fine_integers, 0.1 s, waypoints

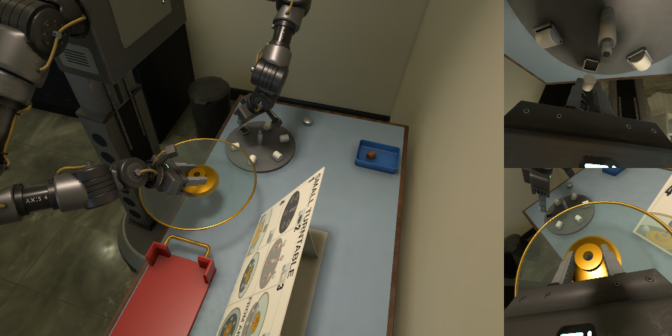R 337 -191 914, 38 71 -60, 88 -47 0, 48. L 328 127 849, -50 23 -84, -42 -91 0, 21. Base. Camera 756 -706 1665, -29 59 -75, 91 41 -3
33722,-19050,91418,-21076,-12583,-10569,4757,32800,12713,84931,-28316,6179,8427,2068,0,0,0

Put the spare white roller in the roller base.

33580,-19041,91802,-21182,-12483,-10639,3563,32803,12734,84985,-28422,6259,8222,1275,-29,0,8
